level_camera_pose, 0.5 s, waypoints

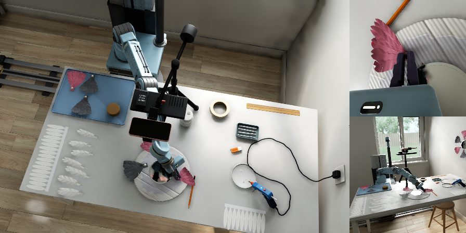R 73 1591 346, 46 67 -58, -78 1 -62, 6. Base. Camera 1617, 4 92 40, 100 -4 0
R518898336546567442422501438006 B500500500

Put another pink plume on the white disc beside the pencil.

R517897336547567442422501437018
